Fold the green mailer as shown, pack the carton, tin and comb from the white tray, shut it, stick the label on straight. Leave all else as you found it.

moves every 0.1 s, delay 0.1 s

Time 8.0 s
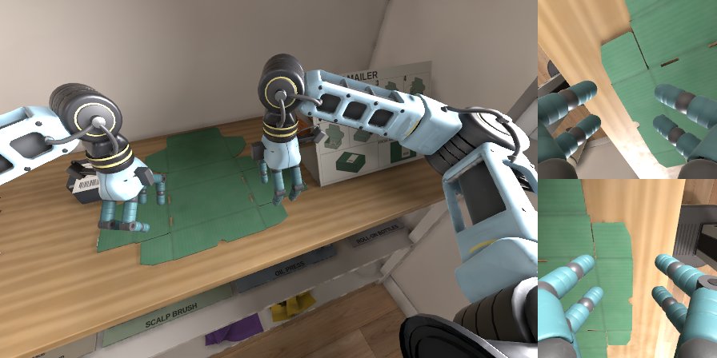C544 R500584339500600499538499407063t519458631i519537632m481537632r481463632e575546324 L433588321500600493500507600044t519528614i519469617m481469617r481531617e391540261

R471513525t500496500 L459510506498453500500t500499498i500502497m500502497r500498497
R471513524 L459510506498452500500t500494497i500508497m500508497r500492497e491503490
R471513525 L459511506498452499500t500487492i500518489m500518489r500481489e492502491
R471514525 L459511506498452499500t500498499i500503498m500503498r500497498
R472514525 L458510506498452499500t500504500i500495499m500495499r500505499
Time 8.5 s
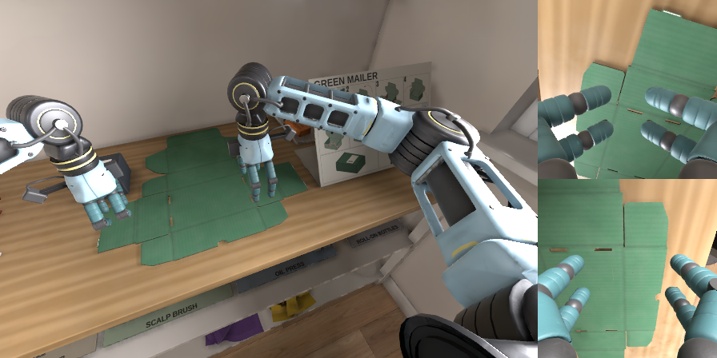C544 R488590349500600499538499407080t519452631i519548631m481548631r481452631e562548328 L416593323507599492435511576020t519519608i519483608m481483608r481517608e387542256

R472514524 L459510507499453498500t500508503i500489503m500489503r500511503
R472513524 L460510506499453498500i500493502m500493502
R474514522 L462511506499453498500
R476517520 L465512506500452498500
R483521515 L477517506500452498500
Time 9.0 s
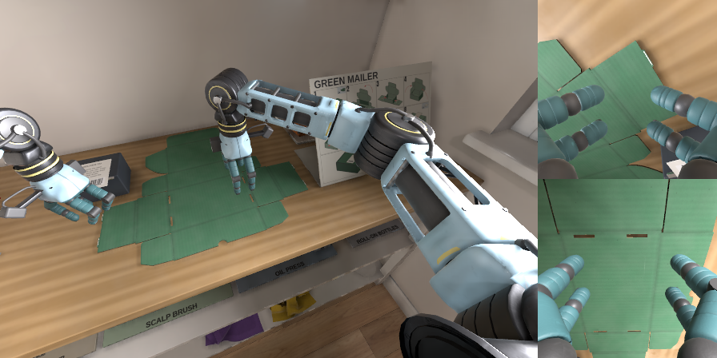C544 R476596359500600499538499407081t519452631i519548631m481548631r481452631e547549328 L399598326515599497403515517036t519526611i519474611m481474611r481526611e384544251

R490525510 L489521506500454498500
R496525505 L501522505500465499500
R499524501 L507521505501477499500
R501524500 L506519506501488500500
R501524499 L502518508
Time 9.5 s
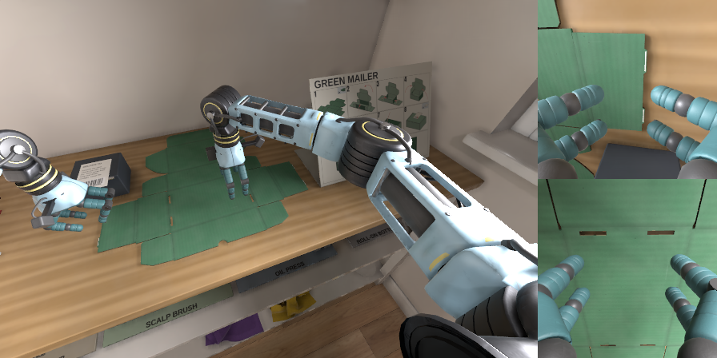C544 R472606363500600500538500407081t519452631i519548631m481548631r481452631e540553327 L395607329516598506408517465036t519526611i519474611m481474611r481526611e383548249

R501524499 L500515507
R501521499 L500511504
R501514499
hold
hold
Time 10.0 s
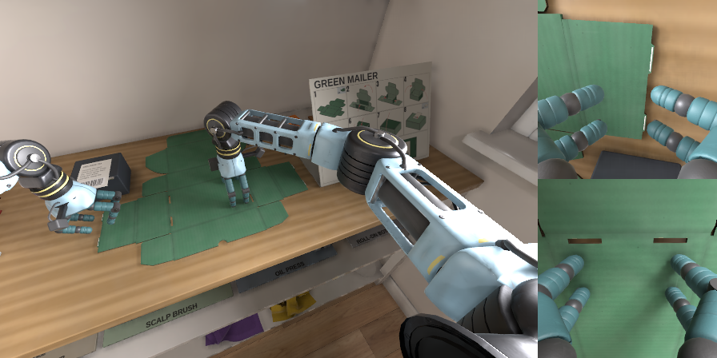C544 R472613363500600500537500407081t519451631i519548631m481548631r481452631e540556327 L395612332516598507409517463036t519526611i519474611m481474611r481526611e384550252

hold
hold
Rm500502500
Ri500502501m500502501
L502499500
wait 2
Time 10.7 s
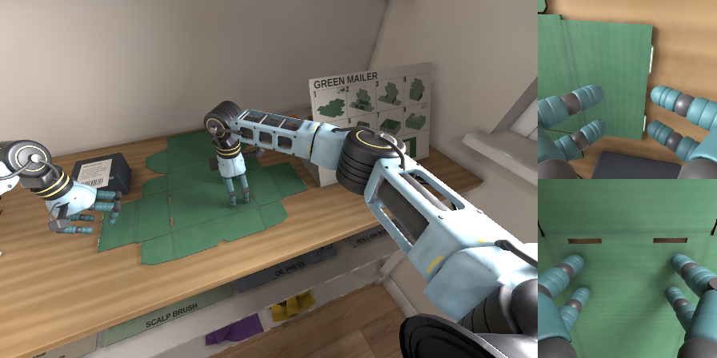C544 R472613363500600500537500407081t519451631i519548631m481548631r481452631e540556327 L395612332516598507409517463036t519526611i519474611m481474611r481526611e384550252

Rm500502500
Ri500502500
hold
Rm500503500
R501508499i500503500
R501509499
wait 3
L502509501
L504517502
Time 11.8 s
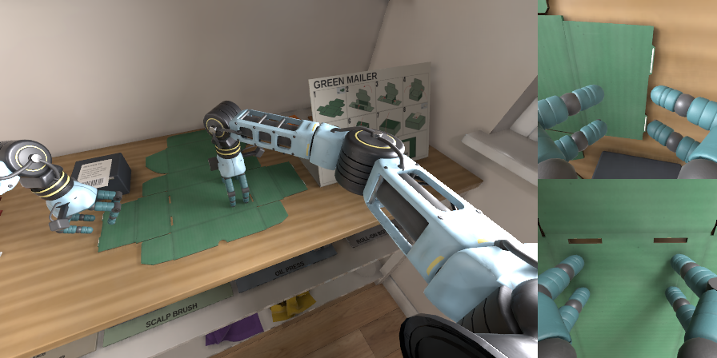C544 R472613364500600500537500407081t519452631i519548631m481548631r481452631e539556328 L395612332516598507409517463036t519526611i519474611m481474611r481526611e384550252

Rm500503500 L504519502
L504514501
Rr500499501 L505507501
L506502502
Rt500499501 L508500503
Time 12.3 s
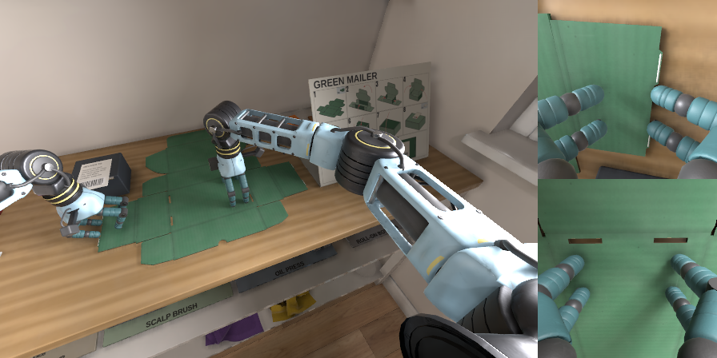C544 R472613364500600500538500407081t519452631i519548631m481548631r481452631e539556327 L397618333516598507409517463036t519526611i519474611m481474611r481526611e385553253

L508500504
Rt500499500r500499500 L508498503
Ri500503500 L508495503
Rt500502500i500496500m500496500r500504500 L508490503
Rt500507500i500487500m500487500r500512500 L508485503t500499499i500501499m500501499r500498499
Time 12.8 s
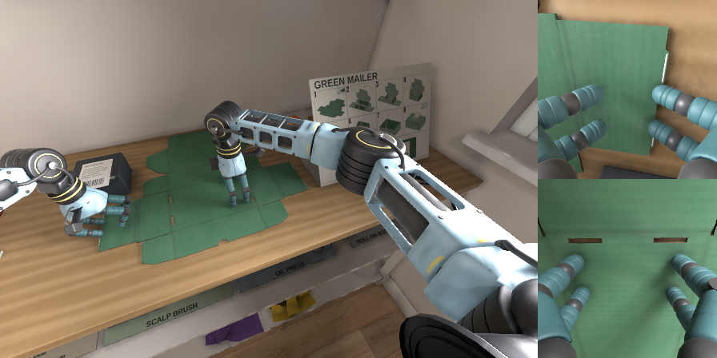C544 R472613364500600500537500407081t519452631i519549631m481549631r481452631e540556328 L398617333516599507409517463038t519528612i519474611m481474611r481528612e386553254

Rt500509500i500485500m500485500r500514500 L510479504t500495497i500506497m500506497r500492496
Rt500507501i500489501m500489501r500511501 L514475505t500490495i500512494m500512494r500486493
Rt500502501i500495501m500495501r500505501 L519473507t500487493i500516491m500516491r500481489
Rt500499500i500499500m500499500r500501500 L524472510t500491496i500508496m500508496r500487494
R500510499i500502500m500502500r500498500 L530475512t500494497i500503499m500503499r500491496
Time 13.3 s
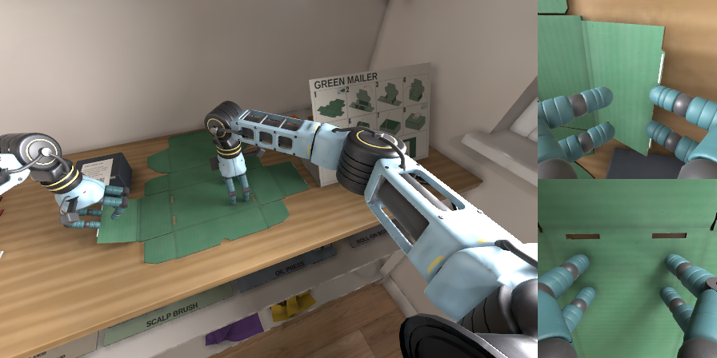C543 R472613364500600500537500407070t519456632i519542631m481542631r481458631e540557328 L401608335515599507409517462023t519523609i519484606m481484606r481523609e386549255

Rt499498500i500503500m500503500r500498500 L535480514t500500501i500496503m500496503r500499500
Ri500504501m500504501r500497500 L537486515501500496500t500504502i500491505m500491505r500504503
Rt500498500 L538492516503500492500t500508504i500487506m500487506r500511505e510497511
Rt500498500i500505500m500505500r500496500 L535499515505500488500t500509505
Rt500497500i500505500m500505500 L532506513506500485500t500508505
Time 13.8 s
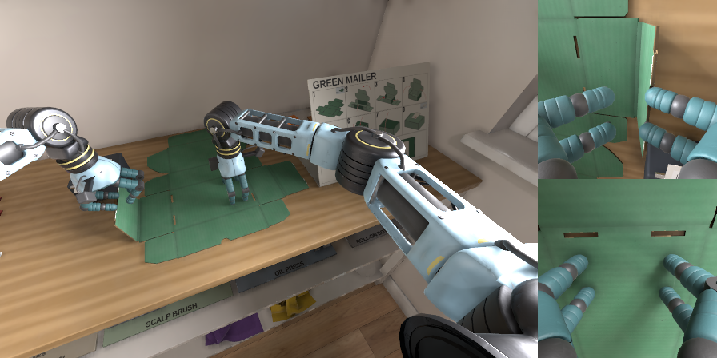C544 R472613364500600500537500407070t519455631i519541631m481542631r481457631e539556328 L413599340519598508409520463026t519522608i519480608m481480608r481520608e389546260

L528513512506500485500t500507504r500506502
Ri500506500 L523516509505500487500t500507504r500506502
Rm500506500r500498500 L512505505502500495500t500507505
L499492500498500504500t500508505r500507503
L474485490495500514500t500509505r500507503
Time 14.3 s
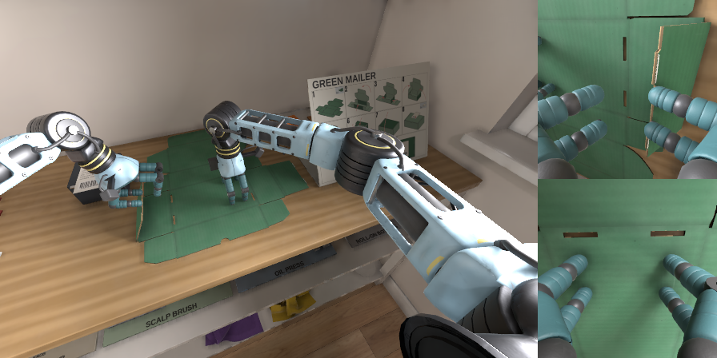C544 R471613364500600500537500407070t519455631i519541631m481541631r481454631e538556328 L424600344534593514414537465034t519524609i519474611m481474611r481524609e390549262

L452489482492500520500r500503501
L439505476492500521500r500500499
L440520477493500517500t500502500r500499499
L459528484495500511500t500498497
L481528492t500497497
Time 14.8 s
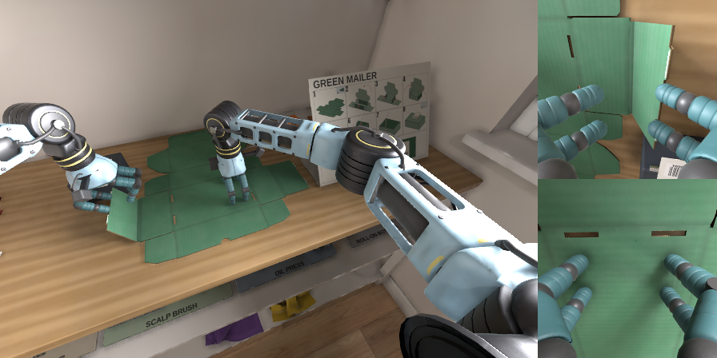C544 R472613364500600500537500407070t519456631i519542631m481542631r481454631e539556328 L407599337512599505408513463041t519530614i519474611m481474611r481527611e388544259

L495520498499500503500t500497498
Lt500499499
hold
hold
hold
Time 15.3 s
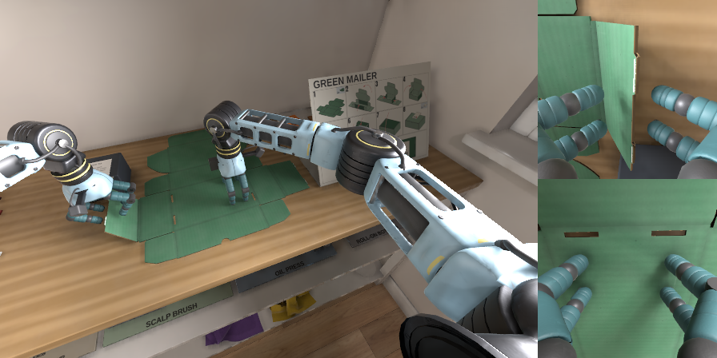C544 R472613364500600500537500407071t519456631i519543631m481542631r481454631e539556328 L402607335506600503408507462037t519527611i519474611m481474611r481527611e388546258

hold
hold
L500501500
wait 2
R500504498t500496500i500505501m500506501r500498500 L503501503t500497498i500503498m500503498r500497498
R500499498t500494500i500507501m500508501r500496500 L507502505500499500500
R500494499t500492500i500509500m500510500r500494500 L509501505t500497499i500503499m500503499
R501490498i500509500m500509500r500494500 L509500503t500496499i500504499m500504499r500496499
R502487498t500496500r500496500 L508498501501500499500t500495500i500505500m500505500r500495500
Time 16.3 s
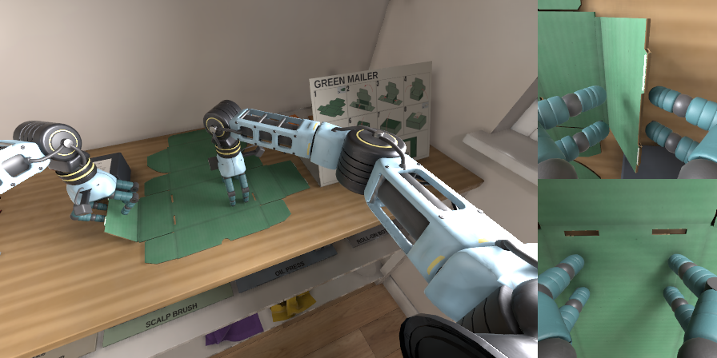C544 R472613363500600500537500407081t519450631i519548632m481548631r481451631e540556327 L404607336507600502408507462032t519524609i519476609m481476609r481524609e389546258

R502488498 L506498500501500498500t500495500i500505500m500505500r500495500
L504498500501500498500t500495500i500505500m500505500r500495500
L504499501501500497500t500495500i500505500m500505500r500495500
L504499501501500497500t500495500i500505500m500505500r500495500
L504499500501500497500t500495500i500505500m500505500r500495500
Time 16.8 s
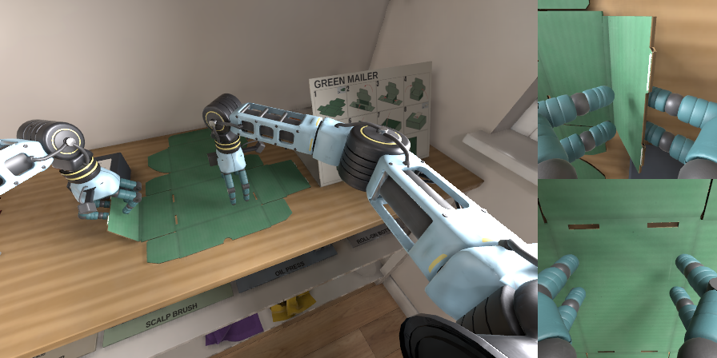C544 R472609363500600500538500407091t519447631i519553631m481553631r481447631e540554327 L406607337509600504408509462018t519517609i519483609m481483609r481518609e389547259

L504499500501500497500t500495500i500505500m500505500r500495500
Lt500495500i500505500m500505500r500495500
L502499500501500498500t500495500i500505500m500505500r500495500
R501500498 L502499498t500495500i500505500m500505500r500495500
R501500492 L501499493t500495500i500505500m500505500r500495500
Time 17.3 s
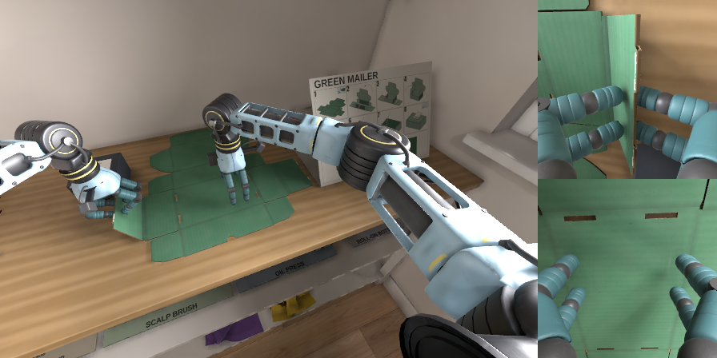C544 R472609363500600500538500407091t519447631i519553631m481553631r481447631e540554327 L408607337513599505409513462004t519510610i519490609m481490609r481511609e389547258

R501499485 L501499484t500499499i500501500m500501500r500499500
R502499473 L500499472t500496496i500506495m500506495r500494495
R502499462 L500499460t500493492i500512489m500511490r500489490
R502500454 L500500453t500490491i500515486m500514487r500485486
R502500453 L500500452t500492493i500514488m500512490r500486488
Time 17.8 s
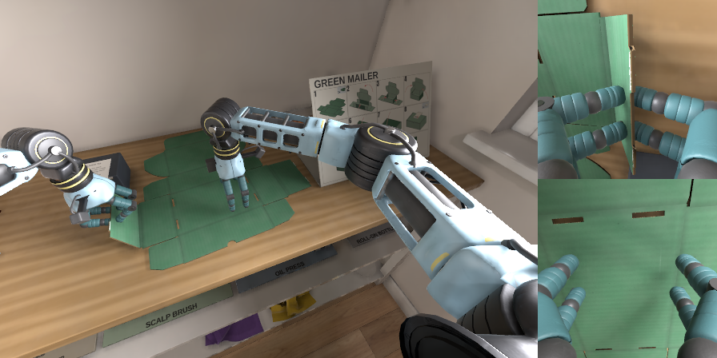C544 R472609355500600500537501407091t519447631i519553631m481553631r481447631e544555327 L408606330513599506409514462000t519507608i519492609m481493608r481508609e384547251

R502500460 L500500459499501500500r500487489
R502501471 L500500470r500488490
R502508483 L501500482
R501514492
R501518497
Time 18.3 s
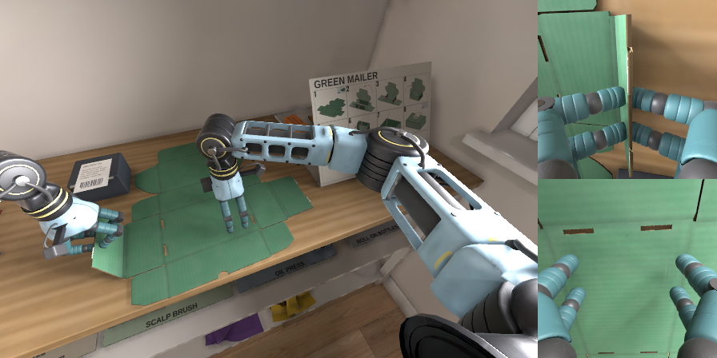C544 R473610341500600501537501407091t519447631i519553631m481553631r481447631e549556328 L408606315513599506409514462000t519506607i519493608m481494607r481507608e378547239

R501517498
hold
R501509498
R501509499t499501500
hold
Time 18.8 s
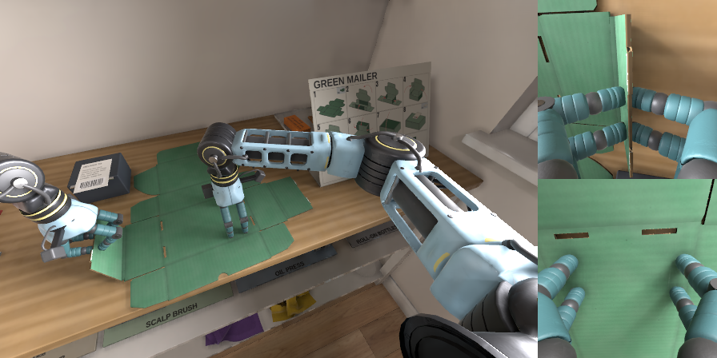C544 R473613341500600500538500407091t519446631i519553631m481553631r481446631e548558328 L408606314513599505409514462000t519506607i519493608m481494607r481507608e377547239

hold
Lt500496498i500507495m500506496r500493495
Lt500500499i500500499m500500501r500500501
Rr500501500 Lt500502500i500498500m500498500r500502500
Lt500504500i500496500m500496500r500504500
Rt500502500 Lt500511500i500490500m500489500r500510500
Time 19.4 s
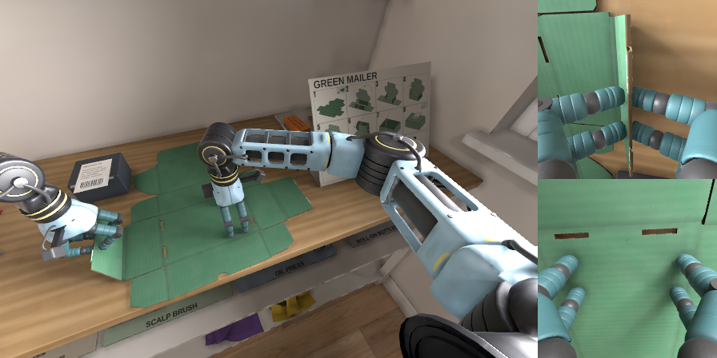C544 R473613341500600500538500407091t519446631i519553631m481553631r481446631e548558328 L408606314513599505408514462001t519508608i519491608m481492608r481509609e377547239

Lt500518502i500481502m500479502r500520502
Li500485502m500484502r500516502
Lt500509502i500491502m500490502r500510502
Lr500503501
Rt500502501r500501501
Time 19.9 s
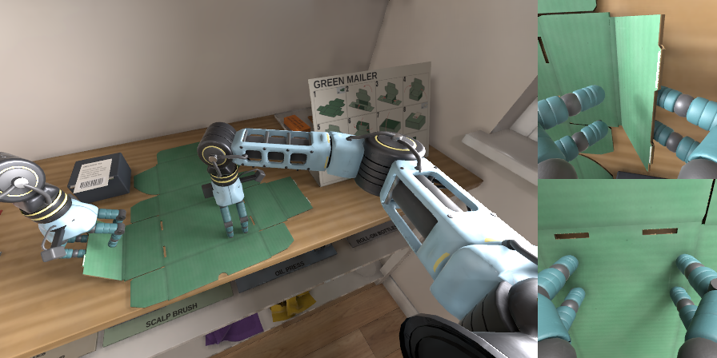C544 R473613341500600500538500407091t519446631i519553631m481553631r481447631e548558328 L408606314513599505408514462036t519526610i519474610m481474610r481526611e377547239

L499500503
L495500507
L490500519
L482500535
L478500549
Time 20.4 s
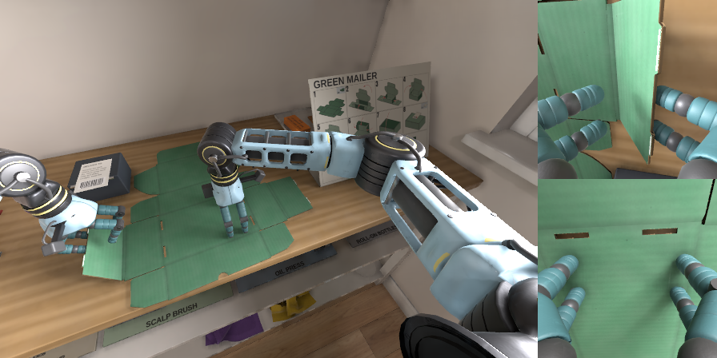C544 R473613341500600500538500407091t519446631i519553631m481553631r481447631e548558328 L405607318513599505408514462036t519526611i519474611m481474611r481527611e378547241

L478499558
Rt500503501 L490503556501499500500
L510510545502496498500
L525516532503495498500e523506528
L529518521
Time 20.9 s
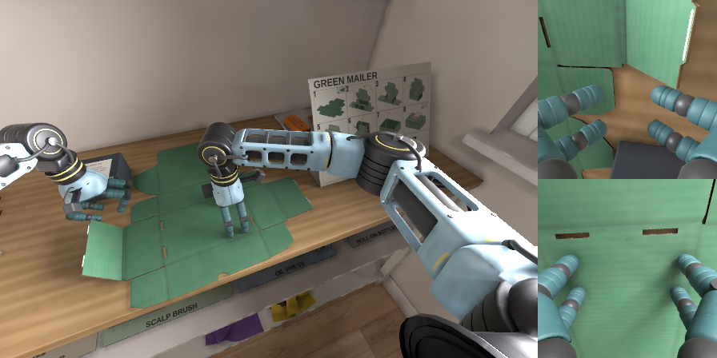C544 R473613341500600500538500407091t519447631i519554631m481554631r481447631e548558328 L401609339515599505409516461036t519526611i519474611m481474611r481527611e388549259

L524519513
L515520507
L508518504
L504514502
Ri500499500 L504509501
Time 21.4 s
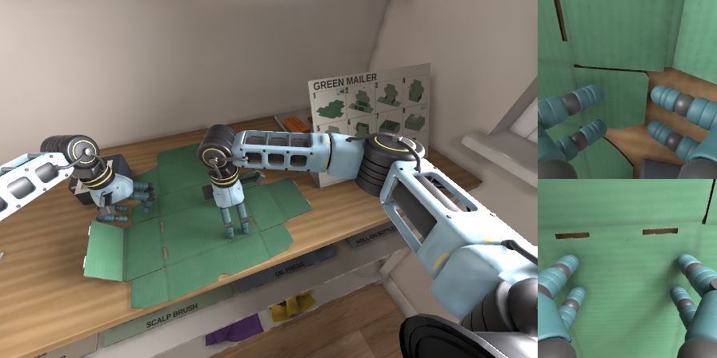C544 R473614341500600500538500407091t519447631i519554631m481554631r481447631e548559328 L409617344516599507411517459036t519526611i519474611m481474611r481527611e393553264

Ri500499501 L505504502
Rt499503500 L506502503
L507502503
L506500502
Rt500502500r500501500 L505497502
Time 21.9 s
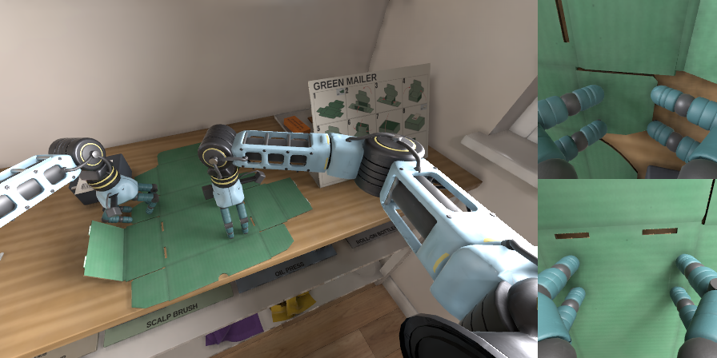C544 R473614341500600500538500407090t518447631i519553631m481553631r481447631e548559328 L410619345515599507411517459036t519526611i519474611m481474611r481526611e395554265

L505493502
L505488502
L507482502
L510477504
L515474506r500499499
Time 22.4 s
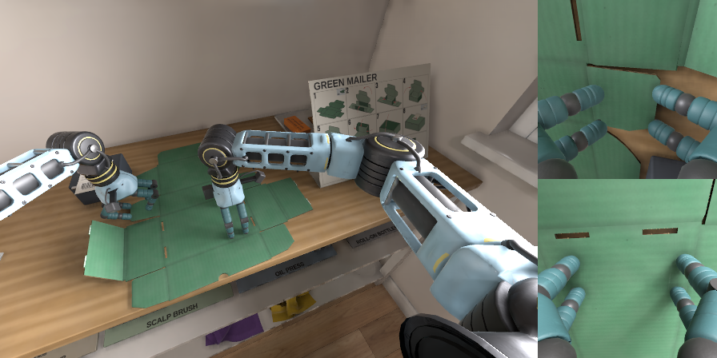C544 R473614341500600500538500407090t518448631i519554631m481553631r481447631e549559328 L411614345515599507410517459038t519528612i519474611m481474611r481527612e395552265

Rt501501501m500500501 L522473509t500498499i500503499m500503499r500497499
L528475511t500496498i500505498m500505498r500494498
Rt500500501 L534480514
L539488516500500498500
Ri500499500 L542498517501500496500t500497499r500496498
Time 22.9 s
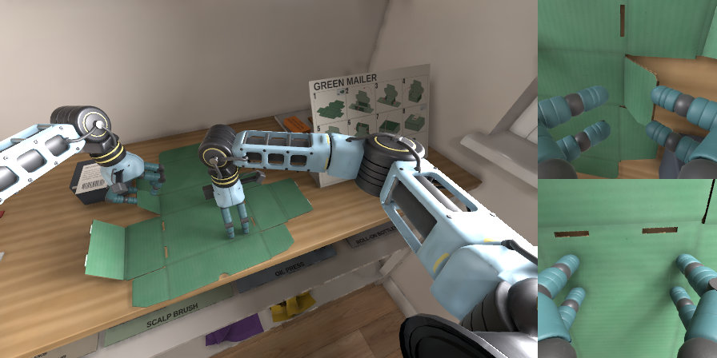C544 R473614341500600500538500407090t519447631i519553631m481553631r481447631e548559329 L420603349515599507410516459031t519525610i519478609m481478609r481524609e399548270

Ri500499500 L540509517502500495500m500501500r500498500
Rr500499500 L536518515503499494500t500502502i500499501m500500501r500501502
L529526513503499494500i500498501m500498501r500503503
Rm500501500 L522532509503500494500t500505503r500505503
L513534506503500494500i500498501m500497501r500506503
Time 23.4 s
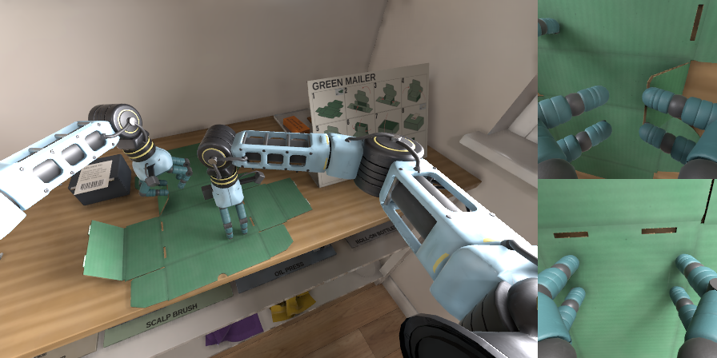C544 R472614341499600500537500407090t518447631i519553631m481553632r481447631e547559328 L434607356521597509412523459027t519521608i519477610m481478610r481519608e407549276

L508527504503500495500t500503501i500497500m500497500r500505501
L505518501t500503501i500497501m500497501r500505502
L502509499501500498500r500503501
Rt500499500 L502494489500500500500t500503502
L503477472499500501500t500502501
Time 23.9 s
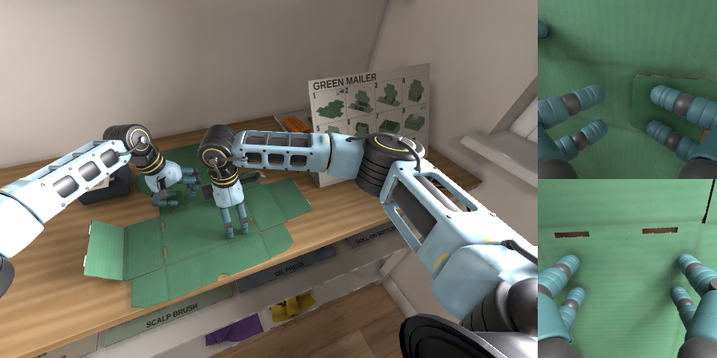C544 R473614341500600500537500407090t519447631i519554631m481554631r481446631e548559328 L437615357526596512413529460036t519526610i519474611m481474611r481526611e409555275

L502472451499500503500
Rt500499499 L501482433498500504500
L500495422497500504500t500500499
L499503418497500504500e456491453
Rt500499500r500501500 L499506416497500504500e462491450
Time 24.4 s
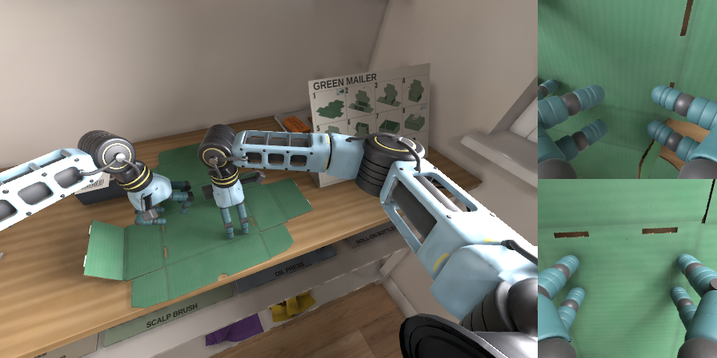C544 R473614341500600500537500407090t519447631i519554631m481553631r481446631e548559328 L438609334521597511412524459036t519527611i519474611m481474611r481526611e392550263

Ri500498500 L499506415496500504500
L491509420496501503500
Rm500500499 L477513428496501502500
Rt500499501 L474518446
L482521468498500501500
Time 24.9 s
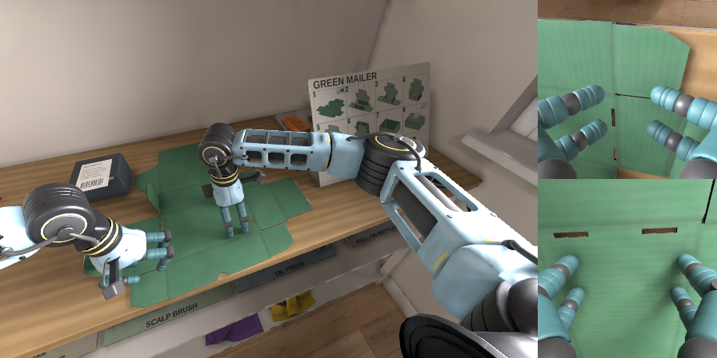C544 R473614341500600500537500407091t519447631i519553631m481553631r481446631e548558328 L434611301516598509411519459036t519526610i519474611m481474611r481526611e378547241

L493520486
Ri500499501m500501501 L499516497
Rr500501501 L502510501
Rr500501501 L505505503
L507502503
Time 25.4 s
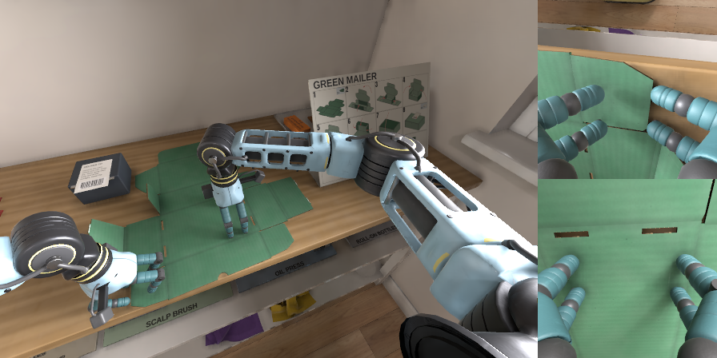C544 R473614341500600500537500407090t519447631i519553631m481553631r481447631e548558329 L431618296516598508411518459036t519526610i519474611m481474611r481526610e375550233

L507501503t500501501
Rr500501500 L506499503
L506497503
L505493502
L505489502
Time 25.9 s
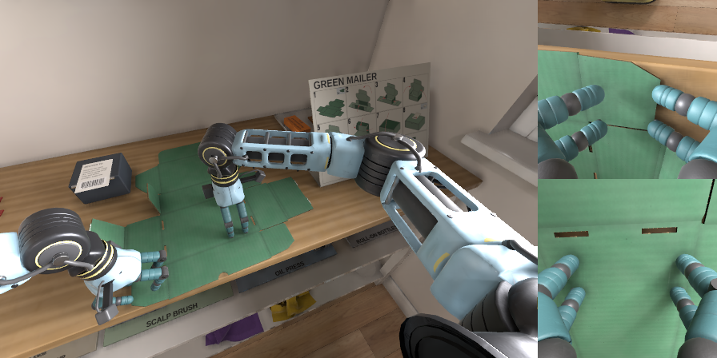C544 R473614341500600500537500407090t519447631i519553631m481553631r481447631e548558329 L433617297515599507410517459038t519528612i519474611m481474611r481527612e376550236

Ri500498501 L507483503
Rm500500501 L510478505t500498498
Rt500499499 L516474507
L521473510r500498498
L528476513t500497497e510487524
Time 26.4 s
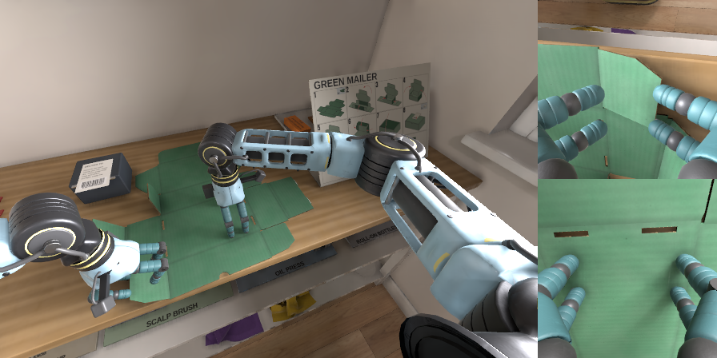C543 R473614342500600500538500407091t519447631i519553631m481553631r481446631e549558329 L436609298515599507410517459038t519528612i519474611m481474611r481528612e377548237

L534481516r500498498
L538489518501500498500t500498498
Ri500499501 L540498519501500496500
R501509500501500500500t499500501 L538508519502500495500t500501502r500502502
Rr500502501 L535518517503500494500t500502503r500503503
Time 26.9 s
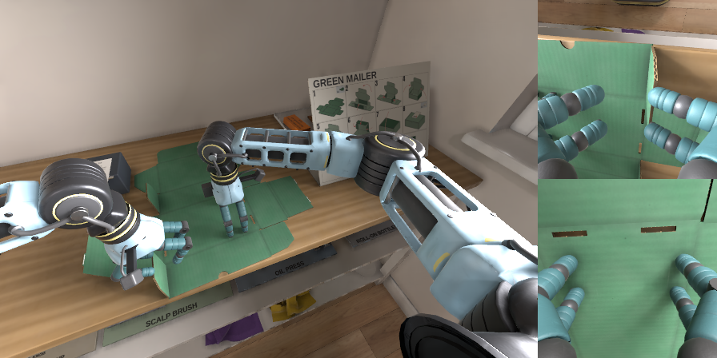C544 R472613341500600499538499407091t519446630i519553631m481553632r481446631e548558329 L448600304516598507411518459033t519523607i519474611m481474611r481523607e381542249

L526521513503500494500t500504503r500505504
Rt500501501m500501500r500503501 L515517508t500506504r500507505
Lt500509505r500509506
Rt500504501i500495501m500496501r500506501 Lt500509505r500509505
Rt500509501i500486501m500487501r500514501 Lt500503501r500504502
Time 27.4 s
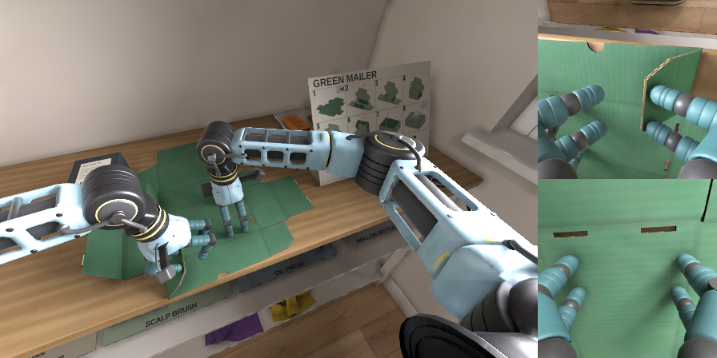C544 R473613341500600500537500407091t518447632i519553632m481554631r481447631e548558329 L457606308521597509412523459037t519527611i519474611m481474611r481527611e386545256

Rt500515501i500477501m500477501r500523501 Lt500499499
Rt500516500i500474500m500474500r500525500 Lr500499499
Rt500511500i500481500m500481500r500517500
Rt501500500i500494500m500495500r500503500 L503506502501500499500
Rt500494500i500501500m500502500r500497500 L507516504501500497500r500499499
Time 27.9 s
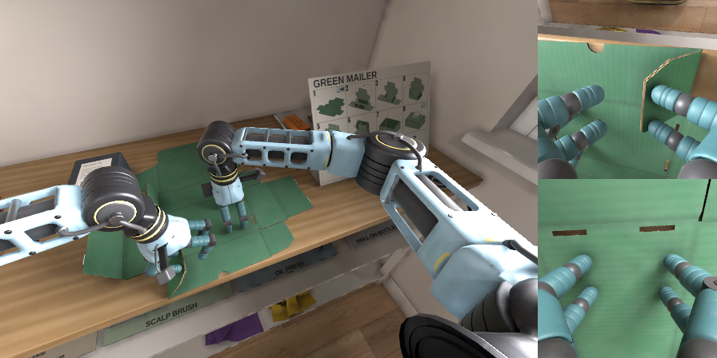C544 R473612341500600500538500407066t518459632i519541632m481540632r481460632e548558329 L457606308522597510412524460037t519527611i519474611m481474611r481528612e385545255

Rt500493500i500504500m500505500r500494500 L509523504501500496500r500499499
Rt500492500i500506500m500507500r500493500 L507525504501500496500r500499499
Rt500493500i500507500m500508500r500491500 L504519502
Ri500507500m500509500r500490500 L501509502
Ri500508500r500489500 L493493509
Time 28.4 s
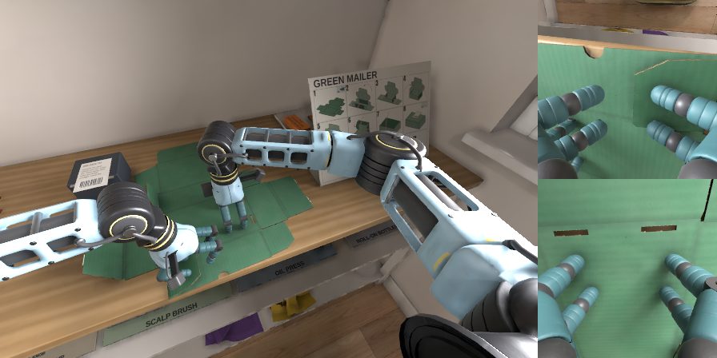C544 R473612341499600500538500407076t519451632i519543631m481542632r481461632e548558329 L460614309526596511413529460036t519526611i519474611m481474611r481526610e386550256

Rt500498499m500509500r500488500 L481475523500500502500
L464466532499500504500
Ri500509500 L447467534498500506500
Rt500498500i500513499m500504499r500484499 L435471526498500506500
Ri500515499r500482499 L429472513497499506500e487485479
